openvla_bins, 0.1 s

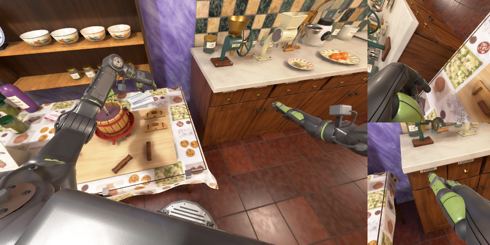R 329 10 490, -63 29 72, 32 -74 59, 28, tips 55 104 74, 26 141 100, 5 154 102, -18 145 97, -40 123 85. L -198 -183 728, -5 33 94, -98 17 -11, 30, tips 15 -16 124, 15 -78 125, 6 -44 74, -10 -41 66, -21 -39 60. Base. Camera 675, -1 -63 -78

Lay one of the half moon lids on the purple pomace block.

127 128 128 128 128 128 76 128 128 128 128 128 128 128 128 128 128 128 128 128 128 128 127 128 129 128 128 128 80 128 128 128 128 128 128 128 128 128 128 128 128 128 128 128 128 129 128
